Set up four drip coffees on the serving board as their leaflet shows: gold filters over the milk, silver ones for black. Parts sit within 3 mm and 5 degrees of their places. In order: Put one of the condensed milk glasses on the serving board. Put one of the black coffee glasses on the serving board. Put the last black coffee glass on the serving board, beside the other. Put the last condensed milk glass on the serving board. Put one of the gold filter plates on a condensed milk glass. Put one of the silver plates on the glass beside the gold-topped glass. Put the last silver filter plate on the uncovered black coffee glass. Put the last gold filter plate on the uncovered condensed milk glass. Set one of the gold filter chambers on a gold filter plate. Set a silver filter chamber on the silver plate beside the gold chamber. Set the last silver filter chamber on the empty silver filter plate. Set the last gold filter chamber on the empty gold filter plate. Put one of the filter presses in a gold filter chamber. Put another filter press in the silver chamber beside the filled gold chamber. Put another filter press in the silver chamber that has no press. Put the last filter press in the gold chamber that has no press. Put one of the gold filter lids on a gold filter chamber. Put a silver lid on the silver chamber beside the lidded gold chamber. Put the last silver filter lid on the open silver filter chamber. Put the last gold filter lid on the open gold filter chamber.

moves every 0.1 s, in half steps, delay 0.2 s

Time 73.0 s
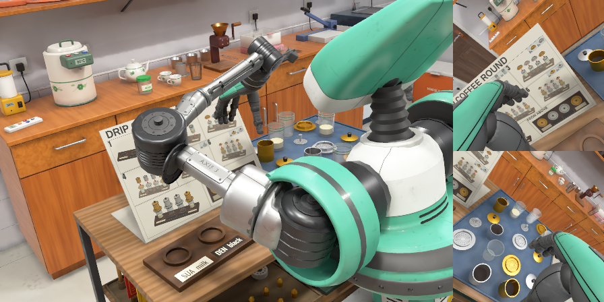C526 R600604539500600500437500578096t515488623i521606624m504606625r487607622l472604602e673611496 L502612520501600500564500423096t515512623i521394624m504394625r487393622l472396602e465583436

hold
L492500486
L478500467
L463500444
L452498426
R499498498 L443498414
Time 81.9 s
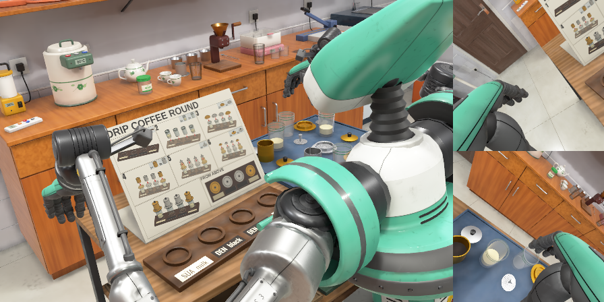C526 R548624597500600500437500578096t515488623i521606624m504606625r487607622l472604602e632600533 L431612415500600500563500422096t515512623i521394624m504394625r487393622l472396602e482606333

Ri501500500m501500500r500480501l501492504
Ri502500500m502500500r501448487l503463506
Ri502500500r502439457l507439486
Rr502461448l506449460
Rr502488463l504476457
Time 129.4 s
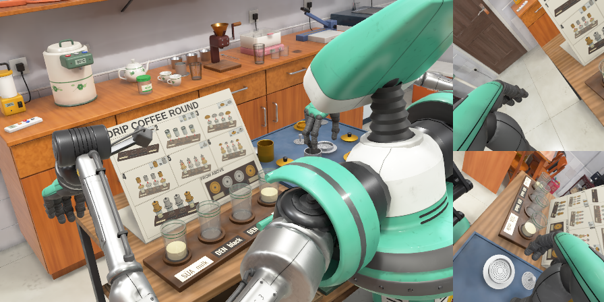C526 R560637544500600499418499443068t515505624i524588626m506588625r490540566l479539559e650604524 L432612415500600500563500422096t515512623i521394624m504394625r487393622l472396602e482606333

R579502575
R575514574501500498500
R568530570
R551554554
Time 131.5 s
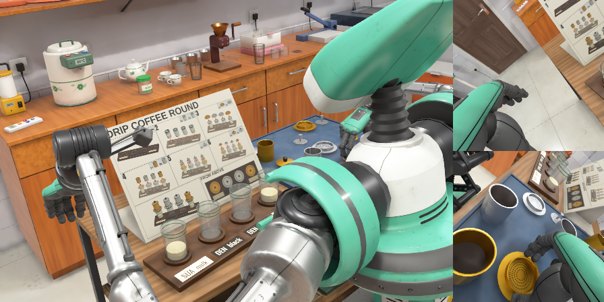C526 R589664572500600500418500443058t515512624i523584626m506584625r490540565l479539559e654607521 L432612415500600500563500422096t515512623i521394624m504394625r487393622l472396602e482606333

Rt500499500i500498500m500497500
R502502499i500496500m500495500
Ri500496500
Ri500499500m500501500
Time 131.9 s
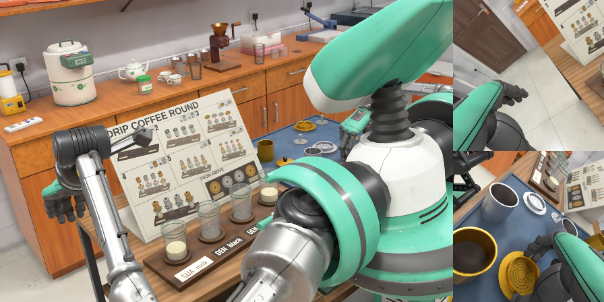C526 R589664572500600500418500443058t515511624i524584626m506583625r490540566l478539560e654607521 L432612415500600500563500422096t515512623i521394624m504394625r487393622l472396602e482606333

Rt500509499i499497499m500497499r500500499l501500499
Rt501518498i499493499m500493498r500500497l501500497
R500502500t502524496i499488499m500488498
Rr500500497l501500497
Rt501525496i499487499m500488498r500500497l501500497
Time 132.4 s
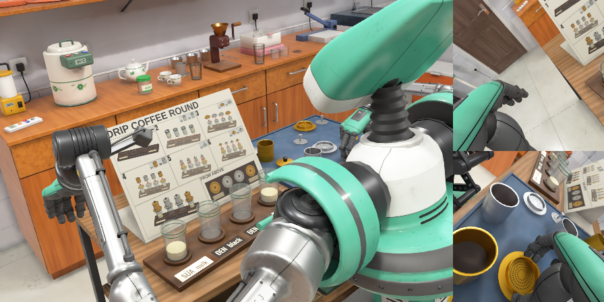C526 R589665572499600500418500443056t515511624i524583625m506582625r490540565l479539559e654607521 L432612415500600500563500422096t515512623i521394624m504394625r487393622l472396602e482606333

Ri499488499r500500497
Rr500500497l500500498
R500498500r500500497l500500498
R500476500
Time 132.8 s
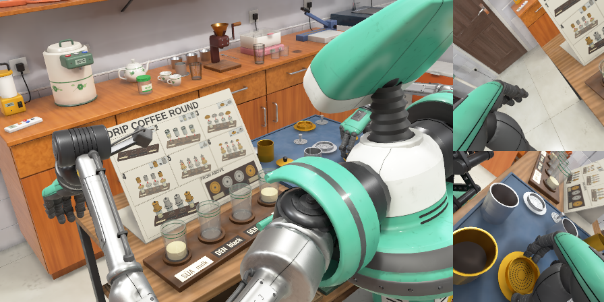C526 R589665572499600500418500443055t515511624i524581625m506581625r490540561l479539555e654607521 L432612415500600500563500422096t515512623i521394624m504394625r487393622l472396602e482606333

R498446499r500501498l500501498
R489420491
R478406481
R464406467i499489499r499501499l500501499
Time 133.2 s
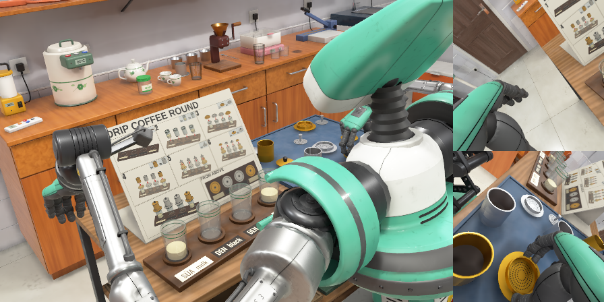C526 R589660572500600500418500443055t515511625i524581625m506580625r490540558l479539553e654606521 L432612415500600500563500422096t515512623i521394624m504394625r487393622l472396602e482606333

R448416454
R432434442
R421450435r500501499l500501499
R418466430
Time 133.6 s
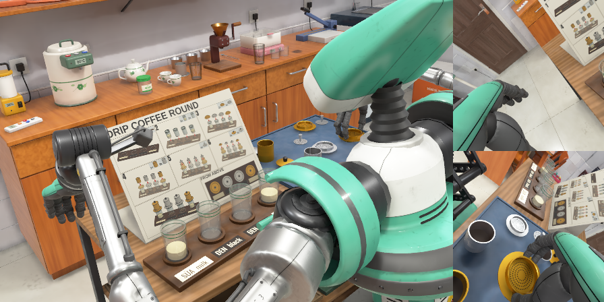C526 R582641565500600501418500443055t515511625i524581625m506580625r490541557l478541551e654604521 L432612415500600500563500422096t515512623i521394624m504394625r487393622l472396602e482606333

R415480428
R413490427r500502499e471498521
R412496425
R412496425
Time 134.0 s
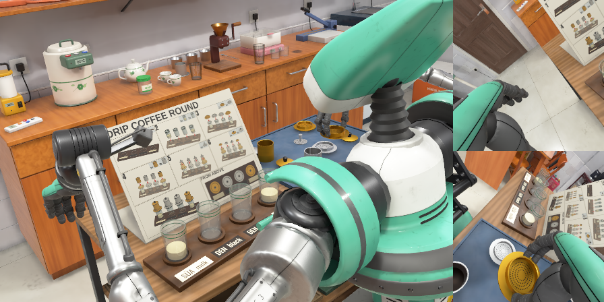C526 R565633551500600501418501443055t515511625i524581625m506580625r490542556l478542551e650605524 L432612415500600500563500422096t515512623i521394624m504394625r487393622l472396602e482606333

R412500425
R412500425
R412500425
R412500425e428498526
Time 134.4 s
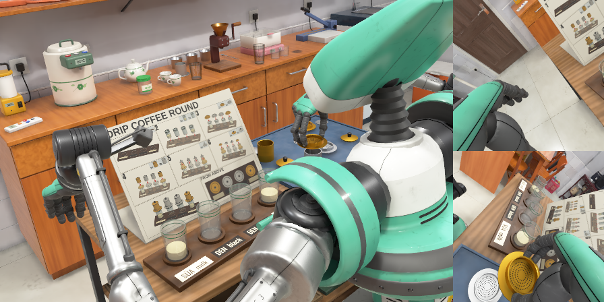C526 R546632536501600501418501443055t515511625i524581625m506580625r490543555l478542550e641605529 L432612415500600500563500422096t515512623i521394624m504394625r487393622l472396602e482606333

R413500427501500502500
R415498426
R414500424
R412500425e408494511
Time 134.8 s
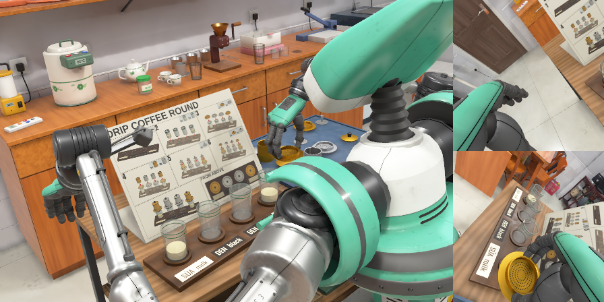C526 R528632520501600501418501443055t515511625i524581625m506580625r490543555l478542550e626606535 L432611415500600500563500422096t515512623i521394624m504394625r487393622l472396602e482606333

R412500425e404488504
R413498427e404488498
R413498427e402490490
R413500427e401490482
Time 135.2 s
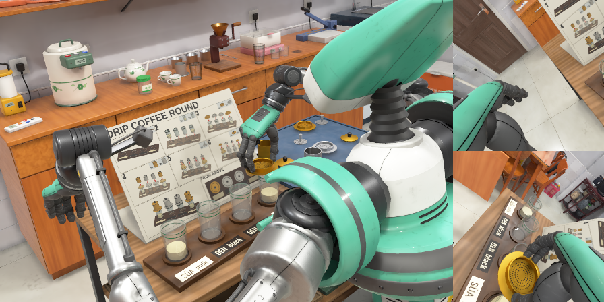C526 R509632504501600501418501443055t515511625i524581625m506580625r490543555l478542550e607605538 L432612415500600500563500422096t515512623i521394624m504394625r487393622l472396602e482607333

R411500427e404488475
R411498427e403486467
R413502427e406488460
R413498427
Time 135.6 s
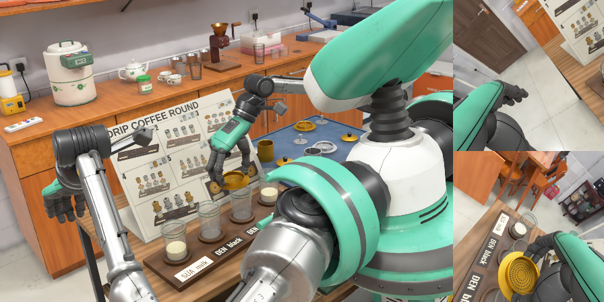C526 R491632488501600501418501442055t515511625i524581625m506580625r490543555l478542550e586602534 L432611415500600500563500422096t515512623i521394624m504394625r487393622l472396602e482606333

R413500429
R417500434
R425502440
R440502450e449488450
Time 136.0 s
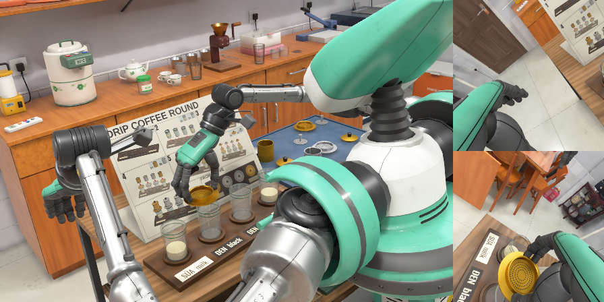C526 R473632473501600500418501442055t515511625i524581625m506580625r490543555l478542550e565600524 L432612415500600500563500422096t515512623i521394624m504394625r487393622l472396602e482606333

R457500464e464480462
R477500484e482484480
R491500496
R499500502501500502500
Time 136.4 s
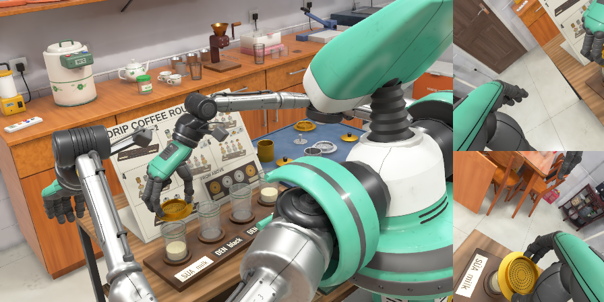C526 R460633462501600501418501443055t515511625i524581625m506580625r490543555l478542550e553597514 L431612415500600500563500422096t515512623i521394624m504394625r487393622l472396602e482606333

hold
hold
hold
R502518499e503498503
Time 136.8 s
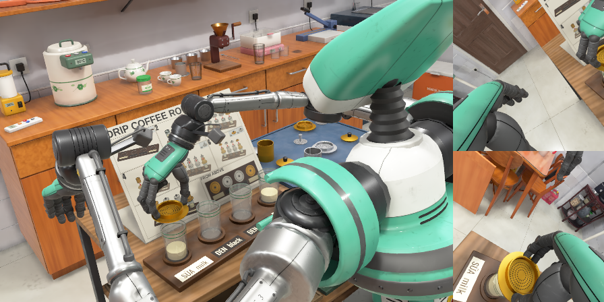C526 R459633461500600501418501443055t515511625i524581625m506580625r490543555l478542550e552597513 L432612415500600500563500422096t515512623i521394624m504394625r487393622l472396602e482607333

R502536501e505496505
R502536501e505500505
R501526502
R501522502
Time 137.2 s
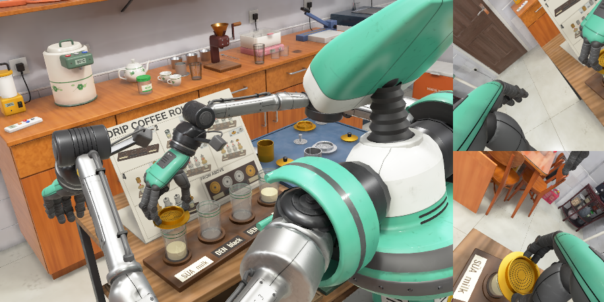C526 R459638461500600501418501443055t515511625i524581625m506580625r490543555l478542550e553596513 L432612415500600500563500422096t515512623i521394624m504394625r487393622l472396602e482606333

R501518502
R500512500
R500506500t500520498i500492500m500492499
Rt500507500i500497500m500497500
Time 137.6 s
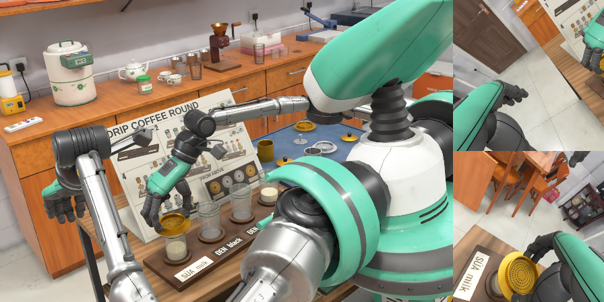C526 R459642461500600501418501443055t515511625i524581625m506580625r490543555l478542550e553598514 L432612415500600500563500422096t515512623i521394624m504394625r487393622l472396602e482606333

Rt500499500i500501500m500501500
Rt500498500i500501500m500501500
Rt500498500i500502500m500502500
Rt500497500i500503500m500503500
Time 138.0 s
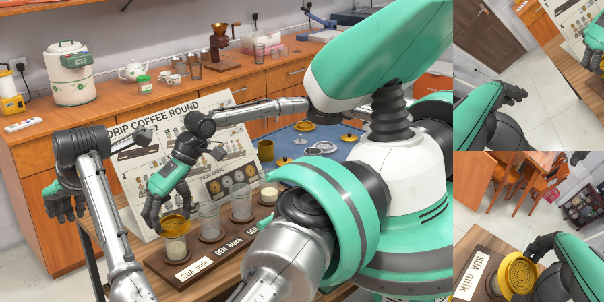C526 R459643461500600501418500443056t515510625i524582625m506581625r490543555l478542550e553598514 L432612415500600500563500422096t515512623i521394624m504394625r487393622l472396602e482606333

Rt500495500i500507500m500506500r500499501l500499501
Rt500495500i499508500m500506500r500499502l501497503
Ri500504500m500505500r500498506l500499504
Rt500499500m500503500r500499504l500499503
Ri500499500r500499506l501499506
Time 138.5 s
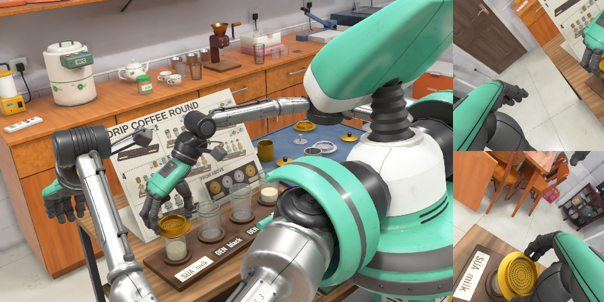C526 R459643462500600501418500443068t515505625i524589626m506587625r490542557l478540552e553599514 L432612415500600500563500422096t515512623i521394624m504394625r487393622l472396602e482606333

Rr500499505l501499504
Rr500499504l501500504
hold
Rr500500501
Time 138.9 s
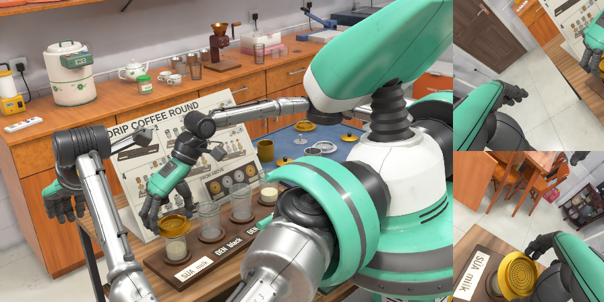C526 R459643462500600501418500443070t515504625i524590626m506590625r490541564l479539558e553599514 L432612415500600500563500422096t515512623i521394624m504394625r487393622l472396602e482606333

R502494499
R505476503
R513458511
R536462533
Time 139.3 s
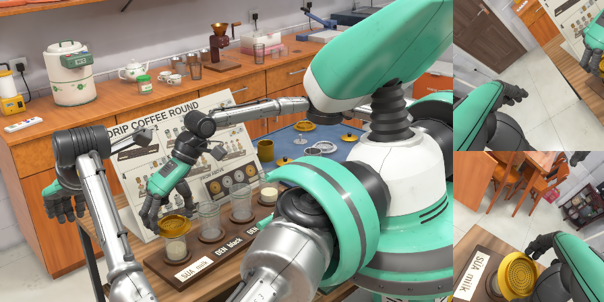C526 R459642461500600501418500443070t515504625i524589626m506590625r490540566l479539560e553598514 L432612415500600500563500422096t515512623i521394624m504394625r487393622l472396602e482606333

R557476555t500501500i500499500m500499500e556492553
R574488571t500503500i500498500m500497500e574496562
R579496575t500500499i500499500m500499500e583500560
R582498577t500504500i500498500m500497500
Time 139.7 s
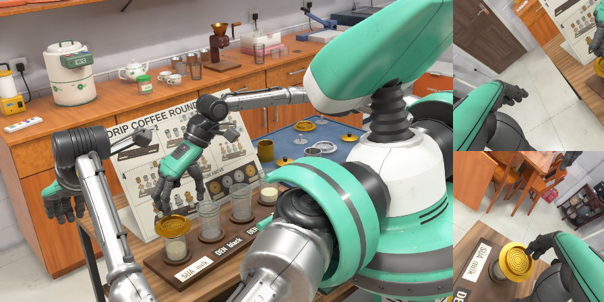C526 R467635469499600501418500443069t515504625i524589626m506589625r490540566l479539560e560596520 L432612414500600500563500422096t515512623i521394624m504394625r487393622l472396602e482606333

R581500575t500499500i500501500m500501500
R581502575i500501500
R582502577e590512533
R582502577e592510526
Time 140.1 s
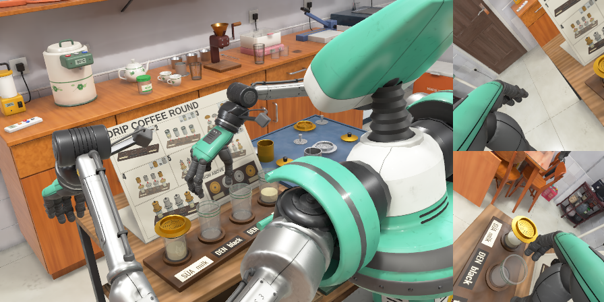C526 R484635485499600501418500443067t515506625i524588626m506588625r490540566l479539560e578597531 L432612415500600500563500422096t515512623i521394624m504394625r487393622l472396602e482606333

R584500576e595510519
R583500574e595510513
R583500574e591512506
R583500574e591510499
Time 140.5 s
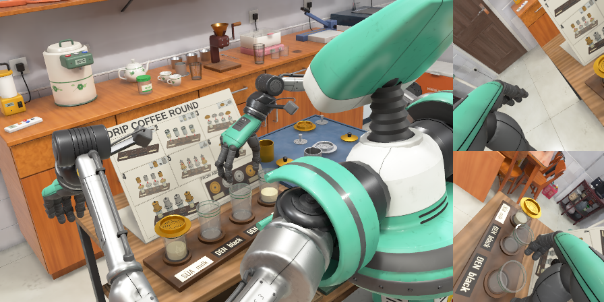C526 R501635501499600501418500443068t515505625i524589626m506589625r490540566l479539560e598600537 L432612415500600500563500422096t515512623i521394624m504394625r487393622l472396602e482606333

R583500574e590510493
R585502574e584508489
R585500572e581506484
R587500571e579506480
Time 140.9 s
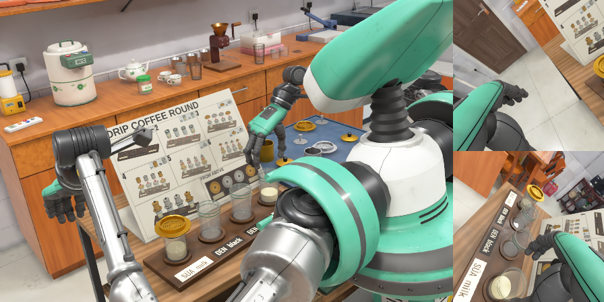C526 R519635516499600501418500443068t515505625i524589626m506589625r490540566l479539560e618602537 L432612415500600500563500422096t515512623i521394624m504394625r487393622l472396602e482606333

R588500569e572504476
R591502564498500499500e571502472
R590502556
R581524531
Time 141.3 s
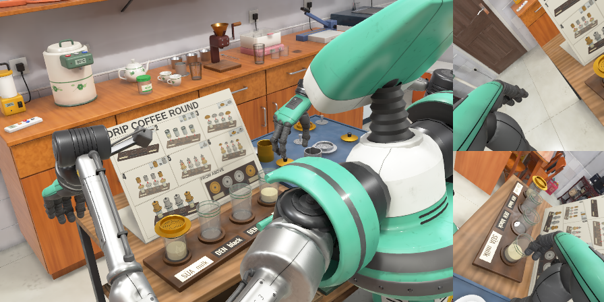C526 R537635531499600501418500443068t515505625i524589626m506589625r490540566l479539560e634603533 L432611415500600500563500422096t515512623i521394624m504394625r487393622l472396602e482607333

R562542507
R536566494
R513578496
R501572498
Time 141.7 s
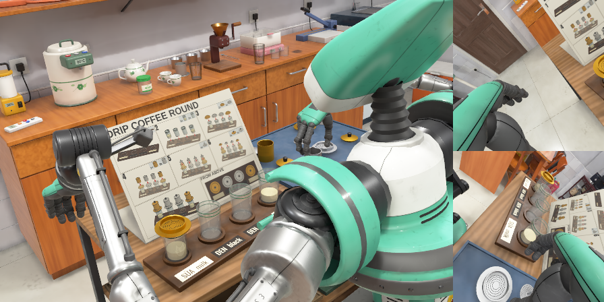C526 R552641536499600500418499443068t515505625i524589626m506589625r490540566l479539560e648604526 L432612415500600500563500422096t515512623i521394624m504394625r487393622l472396602e482606332

R500556500
R500530500
hold
hold
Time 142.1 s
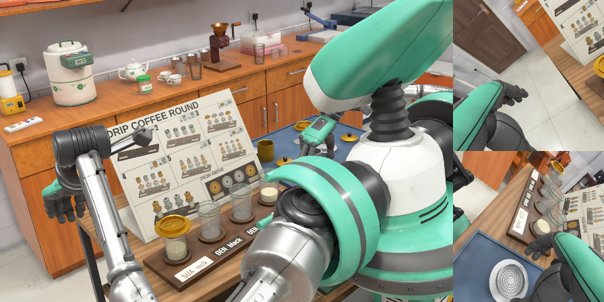C526 R553655536499600500418499443068t515505625i524589626m506589625r490540566l479539560e650606524 L432612415500600500563500422096t515512623i521394624m504394625r487393622l472396602e482606333

hold
R500514500
R500530500
R500536500t500505500i500498500m500497500l500500499
R500530500t500501500m500498500l499500500
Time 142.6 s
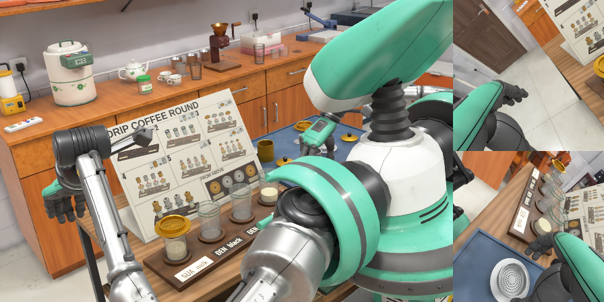C526 R553656536499600500418500443068t515505625i524589626m506589625r490540566l479539560e650606524 L432612415500600500563500422096t515512623i521394624m504394625r487393622l472396602e482606333

R500522500t500502500i500499500l500500501
R500516500t500509500i500495500m500495500r500500498l500500499
R500512500t500499500i500501500m501500500r499500500l501500500
R500508500t500507500i500496500m500495500r500500499l500500499
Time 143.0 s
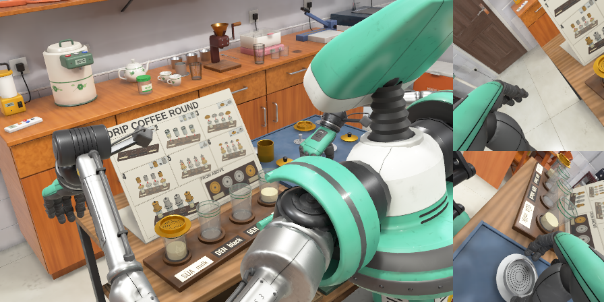C526 R553663536499600500418499443064t515507625i524587626m506587625r490540566l478539560e649608524 L432612415500600500563500422096t515512623i521394624m504394625r487393622l472396602e482606333

R500506500t500498500i500499500m500499500r500500501l500500501
hold
R500504500m500501501
Rt500502500i500498500m500497501
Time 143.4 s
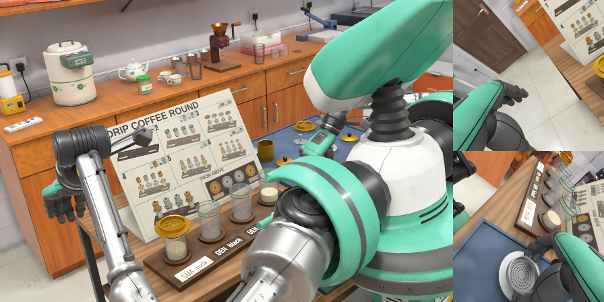C526 R552664536499600500418499443057t515511625i524584626m506583625r490540565l478539559e649608524 L432612415500600500563500422096t515512623i521394624m504394625r487393622l472396602e482606333

Rt500504500i500495500m500495500
Rm500499500
Ri500499500m500498500
Rt501513499i499495500m500494499r500500498l501500498
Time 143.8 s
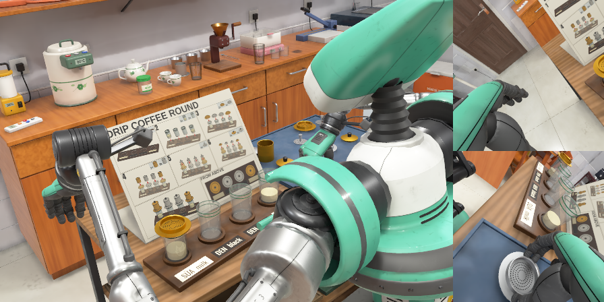C526 R552664535499600500418499443056t515511625i524582626m506582625r490540566l478539560e649608524 L432612414500600500563500422096t515512623i521394624m504394625r487393622l472396602e482606332

Rt502522497i499491499m500490498r500500497
Rt502524496i499489499m500489498r500500497l501500497
Rt502525496i499488499m500488498r500500497
Ri499488499r500500497l501500497
Rr500500497
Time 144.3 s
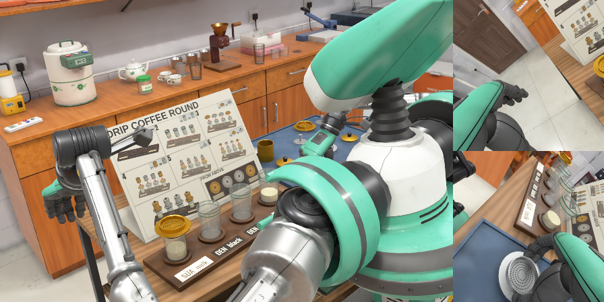C526 R552664536499600500418499443055t514512625i524582625m507581625r490540563l479539558e649608524 L432612415500600500563500422096t515512623i521394624m504394625r487393622l472396602e482606333

Rr500500497l500500498
R502500499r500501497l500500498
R502480499501498498500
R499452498r500501498l500501498
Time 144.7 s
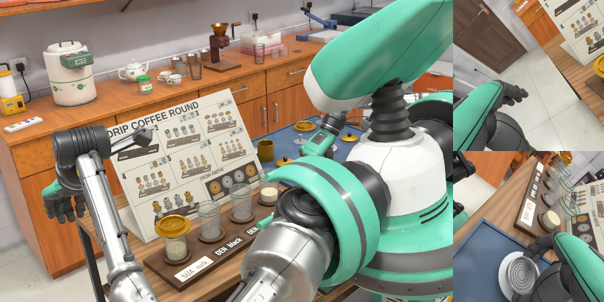C526 R552664536499600500418499443055t514511625i524582625m507581625r490540560l479539555e649608524 L432612414500600500563500422096t515512623i521394624m504394625r487393622l472396602e482606333

R490426493500496500500
R481412485500494500500
R466410474500492500500r499501499l500501499e467482522
R450416464500490500500
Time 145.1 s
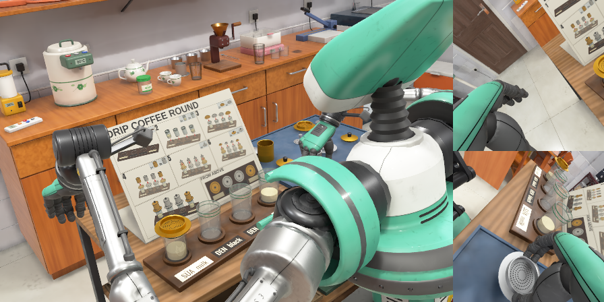C526 R552656535500600500419500441055t514511625i524581626m507581625r490541557l479540552e649607525 L432612415500600500563500422096t515512623i521394624m504394625r487393622l472396602e482606333

R435430452500488500500
R426444442500486500500t503526496r500502499l500501499
R418462438500486500500
R416476436500486500500
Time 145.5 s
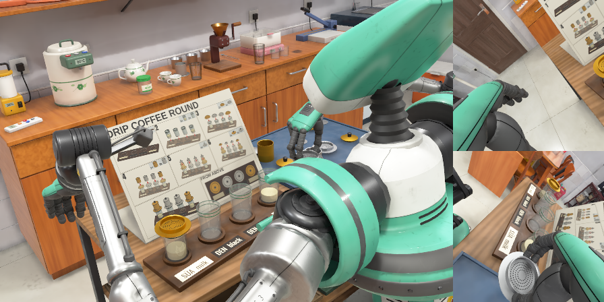C526 R542639528499600501423500436055t514511625i524581626m507581625r490542556l478541551e640604530 L432612415500600500563500422096t515512623i521394624m504394625r487393622l472396602e482607333

R413486435500486500500e407490522
R413492433500486500500e402488515
R413498433501486502500e403492509
R413500433499486502500e399496502
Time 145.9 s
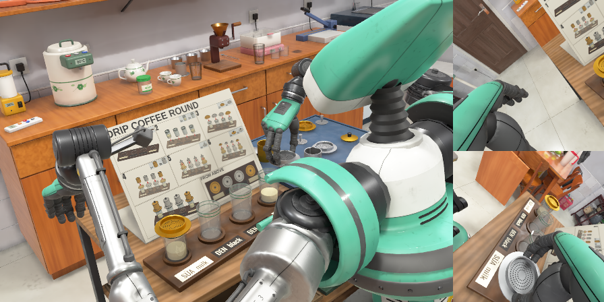C526 R525633515500600501431501428055t514511625i524581626m507581625r490543556l478542550e621602536 L432612415500600500563500422096t515512623i521394624m504394625r487393622l472396602e482607333

R413500433499488502500e396496494
R413500433501488502500e396494486
R413502433501488502500e398494479
R413500435501488502500e400492470
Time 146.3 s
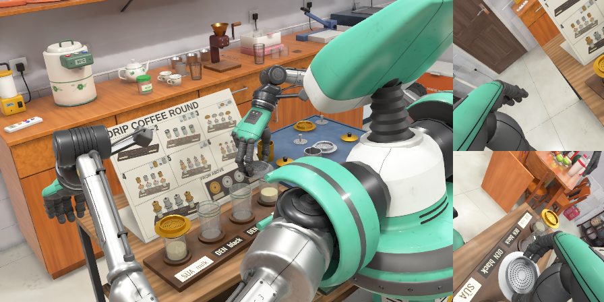C526 R506632501500600500438501421054t514511625i524581626m507581625r490543556l478542550e599601537 L432612415500600500563500422096t515512623i521394624m504394625r487393622l472396602e482606333

R419500440501490502500e409494465
R427500446501492502500e419494463
R440504457e434498466
R455502467501498502500t504526496e455498473
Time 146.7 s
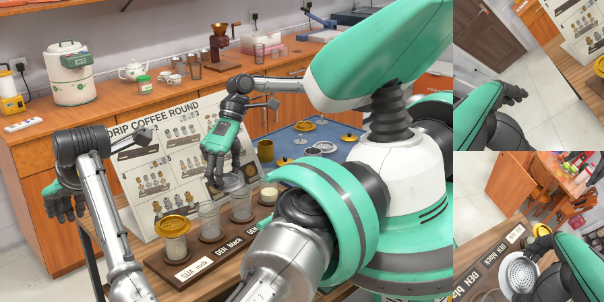C526 R488632487500600501445501416054t514511625i524581626m507581625r490544556l478542550e578599531 L431611415500600500563500422096t515512623i521394624m504394625r487393622l472396602e482606333

R476500482
R492500494
hold
hold
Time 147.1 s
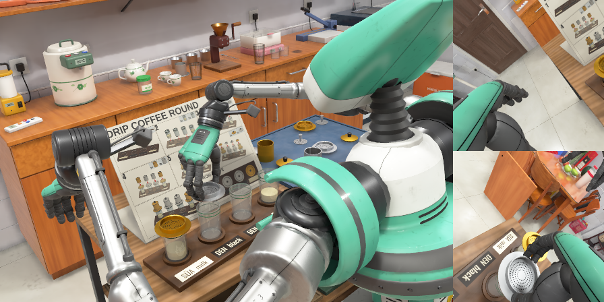C526 R478633479500600501447501415055t515511625i524581626m507581625r490544556l478542550e567598526 L431612415500600500563500422096t515512623i521394624m504394625r487393622l472396602e482606333

hold
hold
R501516502
R499534502
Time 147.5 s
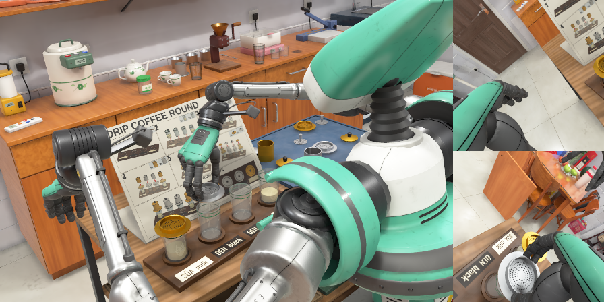C526 R478633479500600501447501415055t516511625i524581626m507581625r490544556l478542550e567599526 L432612415500600500563500422096t515512623i521394624m504394625r487393622l472396602e482606333

R499538502
R501528502
R500520500
R500516500
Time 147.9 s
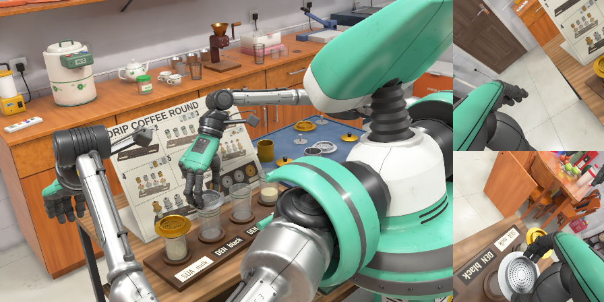C526 R478639480500600501447501415055t516511625i524581626m507581625r490544556l478542550e568601526 L432612415500600500563500422096t515512623i521394624m504394625r487393622l472396602e482606333

R500512500t502526496
R500508500t501520497i499491499m499491498
R500502500t500507500i500497500m500497500
Rt501500500i500501500m501500500
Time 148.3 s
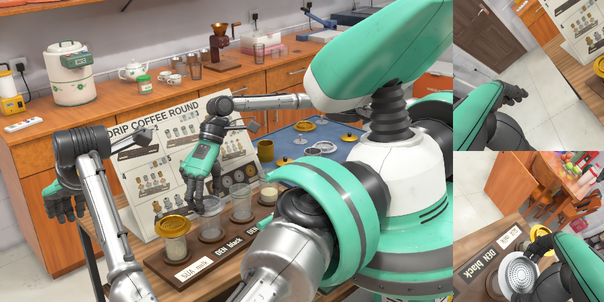C526 R478642480500600501447501415055t515511625i524581625m507581625r490544556l478542550e568603526 L432612415500600500563500422096t515512623i521394624m504394625r487393622l472396602e482606333

Rt500499500m500501500
Rt500498500i500502500m500502500
Rt500498500i500503500m500503500
Rt500495500i500506500m500506500r500499501l500500501
Rt500495500i500508500m500508500r500498504l500498504
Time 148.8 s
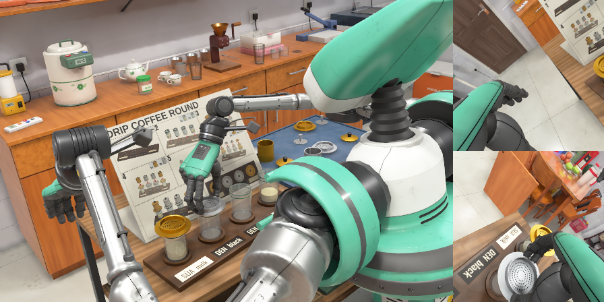C526 R478642480500600501447501415057t516510625i524583625m507582625r490544556l478542550e568604526 L432612415500600500563500422096t515512623i521394624m504394625r487393622l472396602e482606333

Rm499508500r500499503l501497504
Ri500501500r500498506l501499503
Rt500500499m500501500r500499504l501500502
R502498499m500498500r500500504
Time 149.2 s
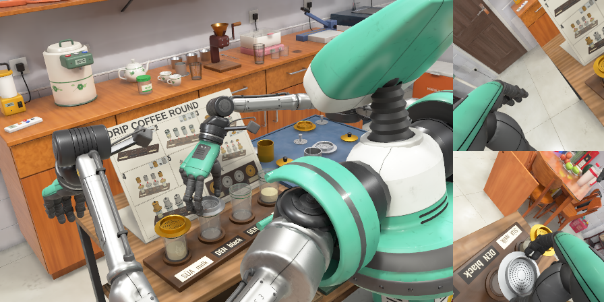C526 R478643480500600501447501415071t515505625i524591626m507590625r490542559l478540554e568604526 L432612415500600500563500422096t515512623i521394624m504394625r487393622l472396602e482606333

Rr500500502l500500502
R500498500m500498500r500500502
Rr500500502l500500502
R500494500r500500502
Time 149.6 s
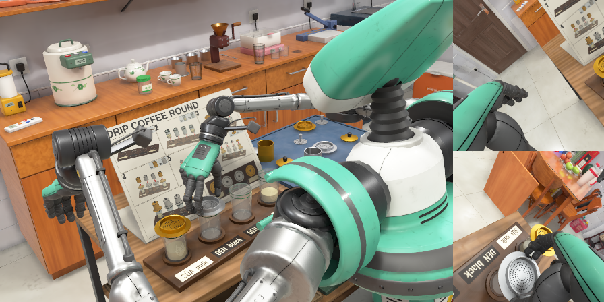C526 R478642480500600501447501415070t515505624i524590626m506590625r490541564l478540557e568604526 L432612415500600500563500422096t515512623i521394624m504394625r487393622l472396602e482606333

R502474501l500500502
R508450506500502500500i500499500r500499501e507472504
R525434522500508500500l501500501e527464515
R545432541500512500500l501499501e551468527
